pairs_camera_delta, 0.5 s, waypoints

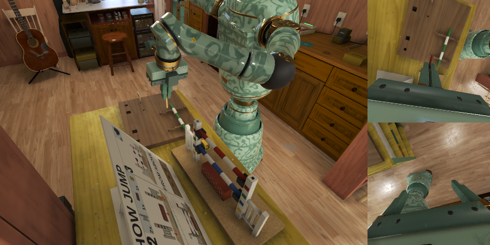R -29 -543 1047, 1 76 65, -32 -62 72, 110. L -57 -90 655, -11 59 80, 89 -29 34, 4. Base. Camera 559, -1 -76 -65

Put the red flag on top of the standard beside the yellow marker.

R: position x=+0 y=+0 z=+0 rotation rx=+0.0 ry=+0.0 rz=+0.0 | L: position x=+77 y=+14 z=-124 rotation rx=+1.6 ry=-1.8 rz=-1.9 grip=-3 | base forward=+0 left=+0 turn_left=+0.0
